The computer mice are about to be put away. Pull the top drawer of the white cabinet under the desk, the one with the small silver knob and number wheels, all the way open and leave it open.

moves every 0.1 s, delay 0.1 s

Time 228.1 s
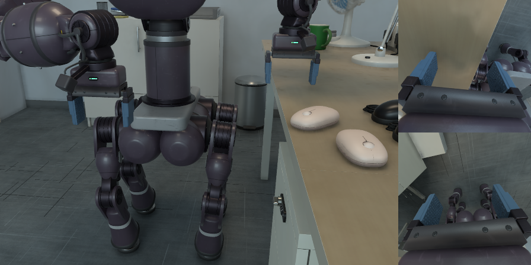C521 R453566428499600500401499511094e376525467 L556554470500600501401500512094e614451499

hold
R504501499500500498500 L499498497
R510502496499500494500 L496495493
R518504493498500489500 L493490486
R524505491498500485500 L491487481
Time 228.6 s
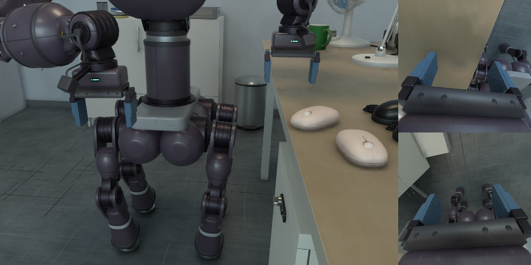C521 R456566427505600500401505511094e376526467 L555553468500600501401500512094e614450498

R529506490498500482500 L491484477
R530505489497500481500 L492484476
R530505489497500481500 L494483476
R530505489497500481500 L495484476
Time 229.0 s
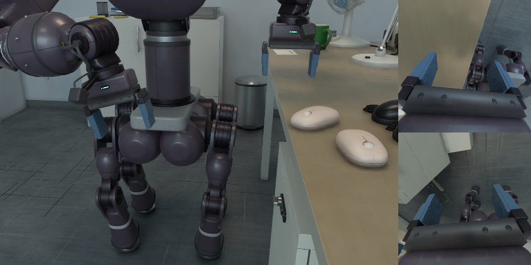C521 R467568423529596497405529511094e380531470 L552547459500600501401500512094e612449495

R531505489497500481500 L498484475
R531506489497500481500 L499484475
R530505489497501482500 L501484475
R529505489497501482500 L502484475
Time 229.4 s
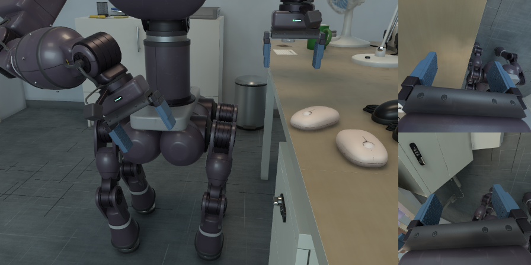C521 R480571419552585494415553510094e385537473 L551540449500600501401500512094e610447492

R526503490497500483500e514510506 L503486478
R520503492498500487500 L503489482
R512501495499500492500 L503493489
R506501498
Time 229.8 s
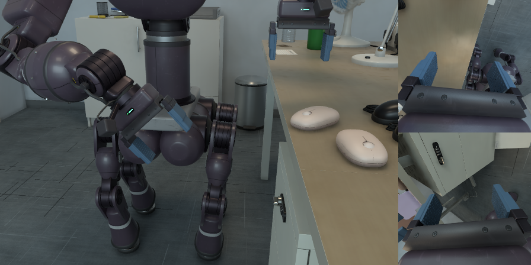C521 R489572415569572492428569508094e391541476 L553535440500600501401500512094e609446490

hold
L499500500
hold
L500499500
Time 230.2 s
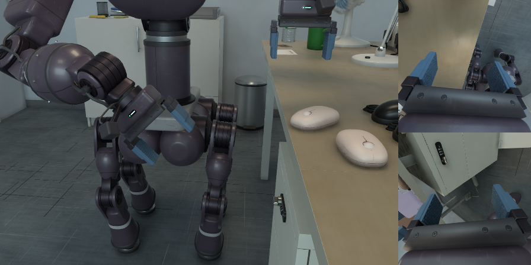C521 R490572415570571492429570508094e393542476 L553535440500600501401500512094e609446490

R500504501e502507503 Le503505503
R501509502e503515505 L500499500e506511505
R501515503501500499500e504523505 L500500500e508519506
R500516501501500499500e503527503 Le511525508
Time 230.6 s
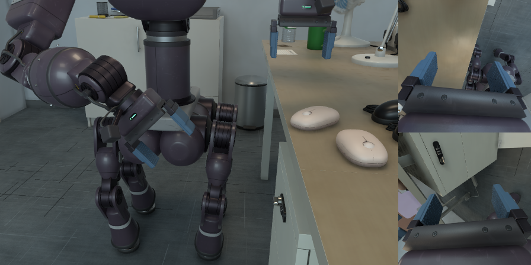C521 R490574416570571492429570508094e393545477 L553534440500600501401500512094e610448491

R500518501e502530501 L501498500e512530509
R500519500e502533500 Le512535510
R501520500500500500500e502535499 L500498500e511537509
R500521500e503536500 Le509538507
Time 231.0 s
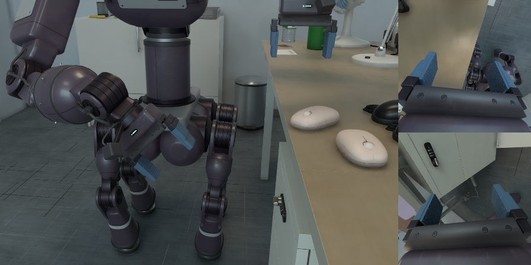C521 R490582416570571493430571509094e394556478 L553534440500600501401500512094e614459494

R500521499e503535500 L500500500e508537506
R500519499e503533500 Le506535505
R500518500e504531500 L501500501e505532503
R500516498e504528500 L500501500e503528502
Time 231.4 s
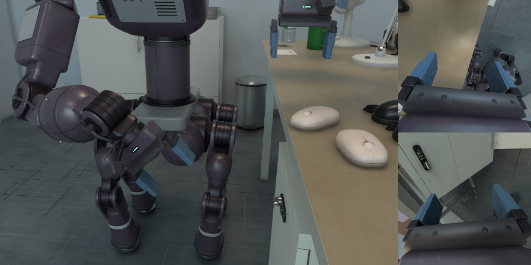C521 R490591416570571493430571509094e395571478 L553534440500600501401500512094e617474496

R500513499e505524501 Le502523500
R500510499499500500500e505519502 L500501500e501517500
R500507499e505514502 Le501512500
R501504499499500500500e505509502
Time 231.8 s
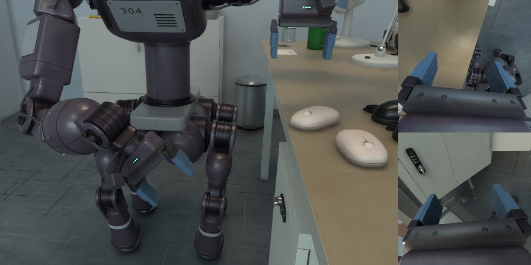C521 R490596416570571493430571509094e397581479 L553534440500600501401500512094e618484496

R500501499e504504502
R500500500
hold
hold
